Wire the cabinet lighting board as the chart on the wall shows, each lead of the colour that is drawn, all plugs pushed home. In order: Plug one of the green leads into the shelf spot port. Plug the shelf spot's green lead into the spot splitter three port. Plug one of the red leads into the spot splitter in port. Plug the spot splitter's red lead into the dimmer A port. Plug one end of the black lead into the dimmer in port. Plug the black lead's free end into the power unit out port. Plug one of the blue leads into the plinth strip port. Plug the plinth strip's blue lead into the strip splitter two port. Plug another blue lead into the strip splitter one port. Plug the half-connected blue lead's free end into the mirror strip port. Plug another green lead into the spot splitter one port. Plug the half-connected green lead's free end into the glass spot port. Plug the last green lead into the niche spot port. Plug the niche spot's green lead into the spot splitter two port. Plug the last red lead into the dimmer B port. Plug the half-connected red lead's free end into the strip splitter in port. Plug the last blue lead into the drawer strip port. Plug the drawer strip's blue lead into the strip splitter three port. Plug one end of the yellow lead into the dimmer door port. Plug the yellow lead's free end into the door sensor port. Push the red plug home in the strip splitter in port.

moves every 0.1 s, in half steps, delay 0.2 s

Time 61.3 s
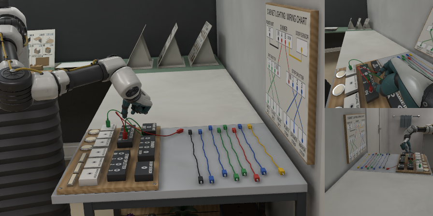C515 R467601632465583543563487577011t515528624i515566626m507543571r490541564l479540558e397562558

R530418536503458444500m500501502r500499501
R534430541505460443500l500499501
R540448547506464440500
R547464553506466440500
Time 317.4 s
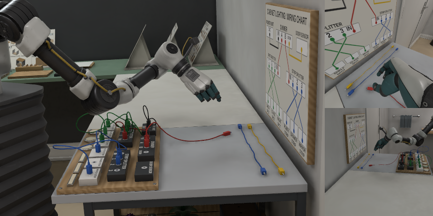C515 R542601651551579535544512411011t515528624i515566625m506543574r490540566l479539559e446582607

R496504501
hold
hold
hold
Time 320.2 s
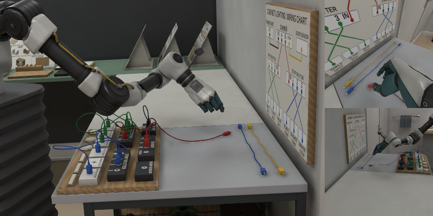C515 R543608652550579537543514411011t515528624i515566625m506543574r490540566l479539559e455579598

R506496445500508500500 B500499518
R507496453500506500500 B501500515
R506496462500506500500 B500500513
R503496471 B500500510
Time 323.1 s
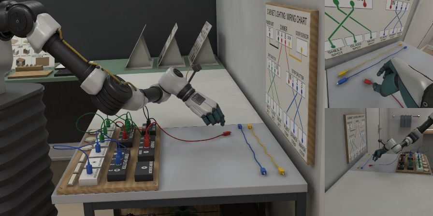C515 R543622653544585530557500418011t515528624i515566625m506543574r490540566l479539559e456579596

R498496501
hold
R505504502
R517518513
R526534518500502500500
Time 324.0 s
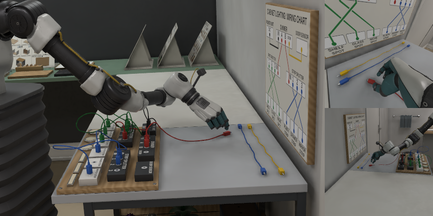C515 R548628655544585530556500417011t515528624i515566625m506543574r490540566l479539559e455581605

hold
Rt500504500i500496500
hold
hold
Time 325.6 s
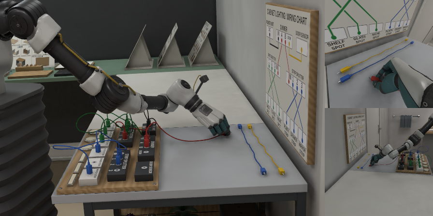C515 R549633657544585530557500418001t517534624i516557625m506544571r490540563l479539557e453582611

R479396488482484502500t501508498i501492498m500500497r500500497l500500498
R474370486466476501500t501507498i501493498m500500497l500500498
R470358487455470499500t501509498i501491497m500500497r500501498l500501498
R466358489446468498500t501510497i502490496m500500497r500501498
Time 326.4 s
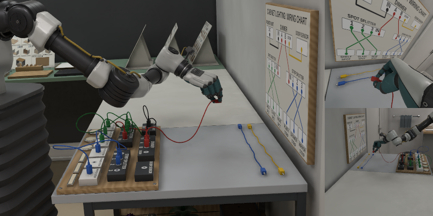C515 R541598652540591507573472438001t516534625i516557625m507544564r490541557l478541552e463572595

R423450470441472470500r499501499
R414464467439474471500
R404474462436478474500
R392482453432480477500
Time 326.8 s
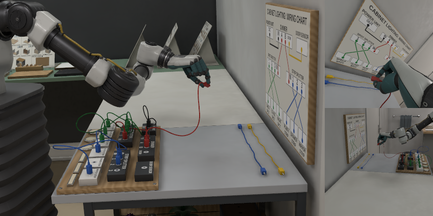C515 R530583647555581481576442470001t516535624i516557625m507545563r490542557l478542551e462571587

R379490447433482485500
R372496439439484494500
R370498434444486505500
R375502430449492512500
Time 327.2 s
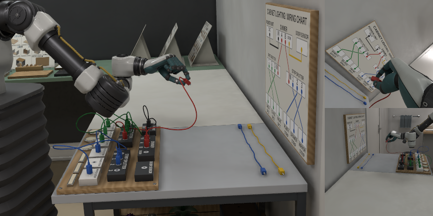C515 R511579638570560460568427508001t516535624i516557625m507545563r489542556l478542551e454576575

R386508430454502514500
R394518427456508520500
R397526424459512534500
R399542424464510549500
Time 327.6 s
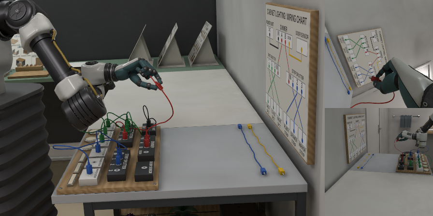C515 R488579624570548447570438536001t516535624i516557625m507545563r489542556l478542551e438581563

R408562431470508559500
R426586446476506559500
R446606462479504554500t502510497i502490496r500501499
R464612477484502538500t501508498i501491497
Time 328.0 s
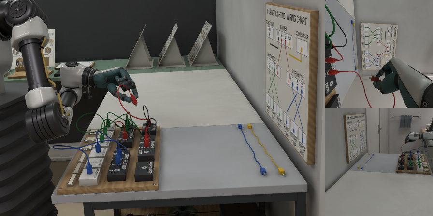C515 R469587609553550432585469543001t516535624i516557625m507545563r489542556l478542551e413587556

R476606487487502522500t502510497i502490496
R485586495493500509500t501512496i502489496
R491566499t501513496i502487496
R496542499t501515495i502486495
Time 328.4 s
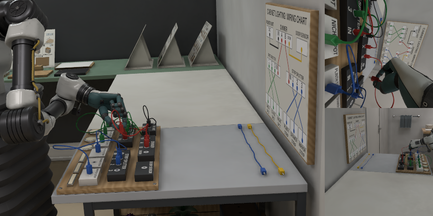C515 R461607603537554424590498543002t517534624i516557625m507545563r490543556l478542551e399587554

R499520503500500500500t501512496i502488496
Rt500508498i501492497
Rt500506498i501494498r500500501
Rm500500501l501500501
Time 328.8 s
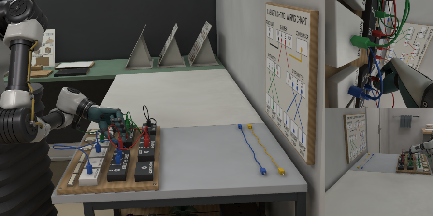C515 R460617602537553423590500543001t517535624i516557626m507545563r490543556l478542551e396587554

hold
Rm500500502r500500501
hold
hold
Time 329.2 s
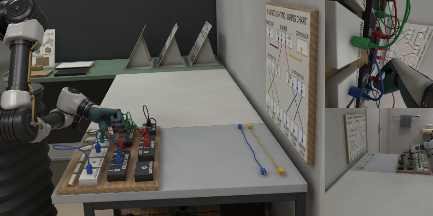C515 R460617602536553423590500543002t517534624i516558625m507545564r490543557l479542552e396587554

hold
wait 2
R499498504
hold
hold
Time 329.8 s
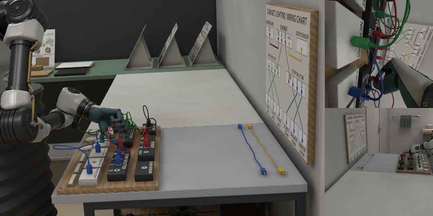C515 R460617602536553424590500543002t517534624i516558625m507545565r490543557l479542552e396587554

hold
R499502503498500501500
R499508503497500503500
R499510503
R499506503
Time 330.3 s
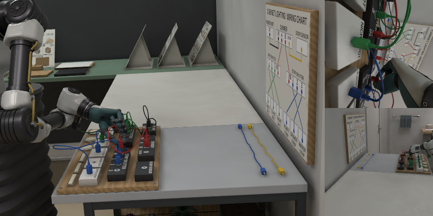C515 R460618602536553423590501543002t517534624i516558625m507545565r490543557l479542552e396587554

R499504503
R499504503
R499504503
R497504503
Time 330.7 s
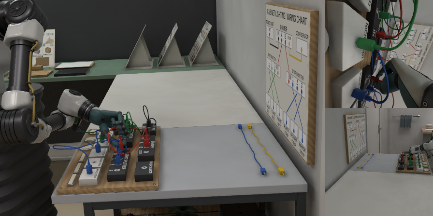C515 R460620602536553423590502543002t517534624i516558625m507545565r490543557l479542552e396588555

R496506501
R496506501t501507498i501492497l500499501
R498504501t502509498i501491497m500500499l500499500
Rt502510497i502489496r500500499l500500499
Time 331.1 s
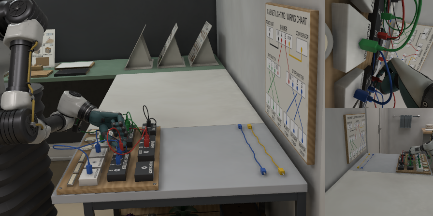C515 R460621603536553423590502543002t516534624i516558625m507545565r490543557l479542552e395588555

Rt502512497i502488496m500500498
Rt503513496i502487495
Rt503514496i502486495r500501499
hold
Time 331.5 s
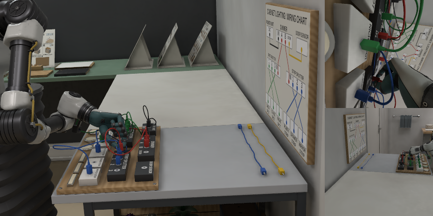C515 R460621603536553423590502543002t515535624i516557625m507545564r490543557l478541551e395588555

hold
R497504499t504521492i504478491
R497508497t505529487i506471485
R496512495
R494514496t505529487i506470485
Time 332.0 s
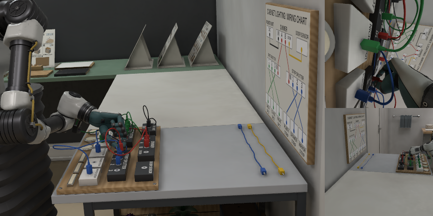C515 R460621603536553423590502543001t516535624i516557625m507545563r490543556l478541551e395588555

R494516496
R494518494t506529487
R495520493
R497520492t505528487
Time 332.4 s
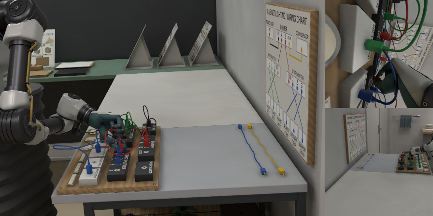C515 R459623603537552423590501543000t514537624i516558626m507545563r490543556l478541551e394588555

hold
R497510492
R495508491
R492506494
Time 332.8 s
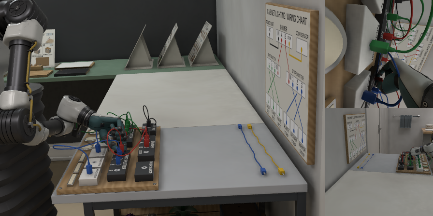C515 R459625602536553423590501543000t512538623i516559626m507545563r490543556l478541551e394588555

hold
R494506496
hold
R496506495
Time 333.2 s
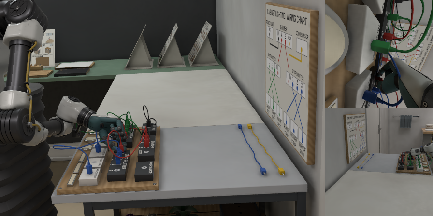C515 R459625602537553423590501544000t512538623i515560626m507545563r490543556l478541551e393587555

hold
hold
hold
R497500499t506525490i506470486r500499500
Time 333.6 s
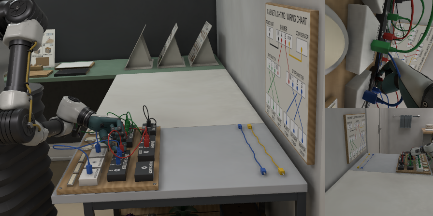C515 R459625602537553423590501544000t512538623i515559626m507545563r490543556l478541551e393588555

R499498503t504511496i503484493m500499505r500499502l500500502
R499496503t503496500i501500498m499499509r500499505l501498507
Rt502491501i499506499m499499506r500498506l500499505
Rt502490501i499507500r500499504l500499503
Ri499506500m500500502l500500502
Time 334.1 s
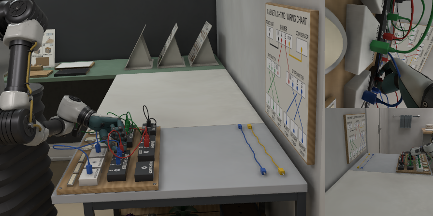C515 R459625602536553423590502543001t513536623i516560625m507544568r490542559l478541554e394588555

Rt500498500i499504500r500500502
R498492505i500503500m500500502
R490474520m500500502r500500502l501500501
R486448537502500499500m500500502r500500502
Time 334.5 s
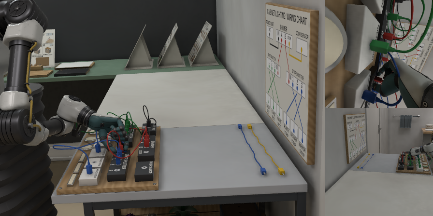C515 R459624602536553423590502543013t515527624i515566625m506544572r490541563l478540558e394588555

R489410540506498498500i500498500
R501380532510498492500r500499501l500499501
R519368525510498473500
R538370529511500454500
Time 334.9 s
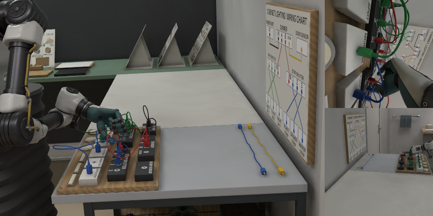C515 R457616607536554424590501543013t515528624i515568625m506544574r490541565l479540559e391591560

R559386541512498443500
R577404555516492443500
R591430572517480452500
R595452583517470464500
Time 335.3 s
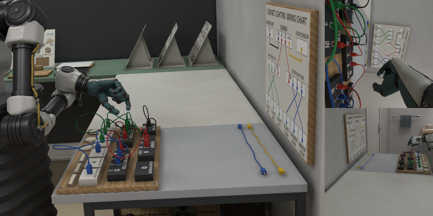C515 R464592613549550428587476544012t515528624i515566625m506543574r490540566l479539560e400593564

R597468589517464481500
R596476591518464496500
R586482586515466507500
R575488579512470517500
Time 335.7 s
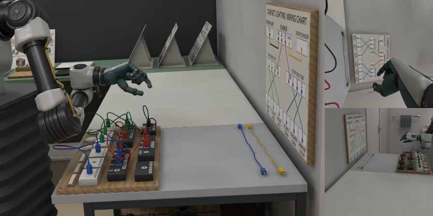C515 R483582627571542444570451552012t515528624i515566625m506543574r490540566l479539560e426589565

R567492570511480524500
R567496563509490526500
R567500552510500528500
R569500544511508530500
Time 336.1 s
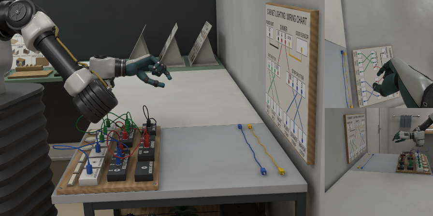C515 R499580643576553462564452560012t515528624i515566625m506543574r490540566l479539560e451574568

R565500532510516533500
R558500526511522536500
R549502519516528539500
R548504515521532541500
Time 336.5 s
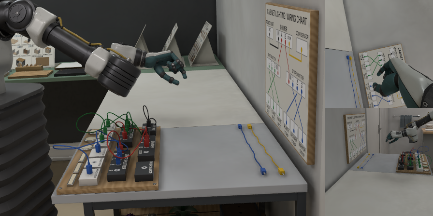C515 R512580651562569463575461554012t515528624i515566625m506543574r490540566l479539560e466559575

R555518517526530544500
R561538523533522546500
R562564525541516545500
R555584523546514541500
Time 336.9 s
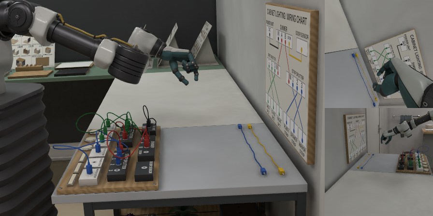C515 R522583654534587463591479534012t515528624i515566625m506543574r490540566l479539560e472552583

R542594517546510533500
R530596513543506525500
R522590509536504513500
R518580509528506507500
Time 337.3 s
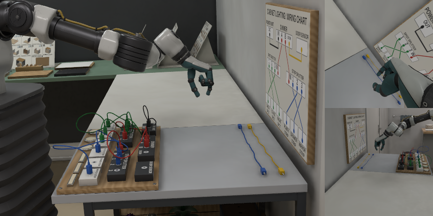C515 R532598659506599487598497522012t515528624i515566625m506543574r490540566l479539560e475546583

R508552506518504502500
R501522504
hold
hold
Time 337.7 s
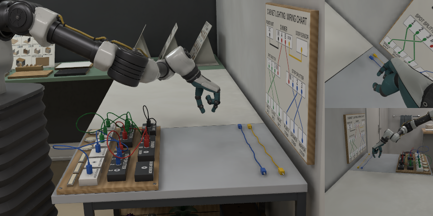C515 R536613661498600506598501518012t515528624i515566625m506543574r490540566l479539560e470556583

hold
hold
R497498499
R495498498
hold
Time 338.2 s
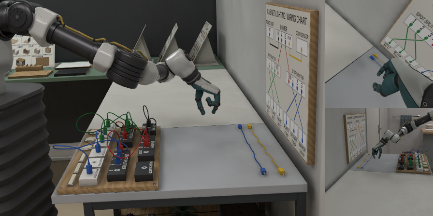C515 R536614661499600507598500518012t515528624i515566625m506543574r490540566l479539560e470557582

hold
R497496499
hold
hold
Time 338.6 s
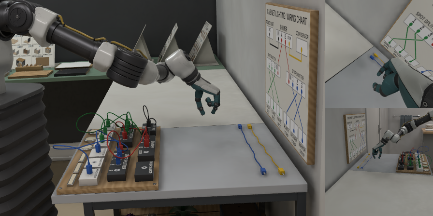C515 R535614661499600507598500518012t515528624i515566625m506543574r490540566l479539560e470556582

B501497502
B505488508
B508481512
B507482511
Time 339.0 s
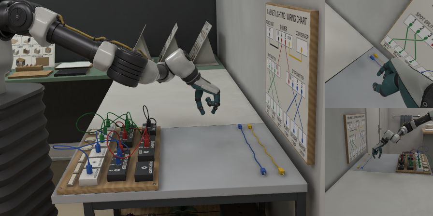C515 R535613661499600507598500518012t515528624i515566625m506543574r490540566l479539560e471556582

hold
hold
hold
hold
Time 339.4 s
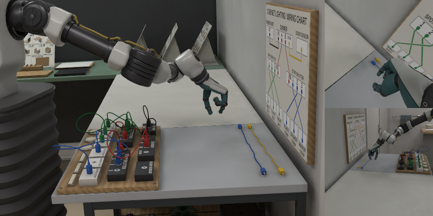C515 R543615667498600507598501521012t515528624i515566625m506543574r490540566l479539560e478556586

hold
hold
hold
hold
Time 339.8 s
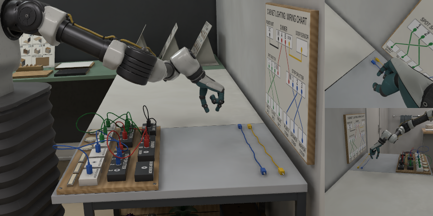C515 R540613666499600507598499521012t515528624i515566625m506543574r490540566l479539560e478556586

hold
hold
hold
R521498499511506502500
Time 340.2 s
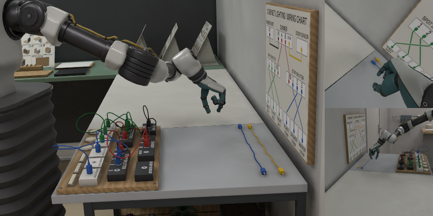C515 R541614667499600507598500521012t515528624i515566625m506543574r490540566l479539560e478556586

R548498498524512506500
R573498495541518509500
R583498494551522507500
R580504491557524505500
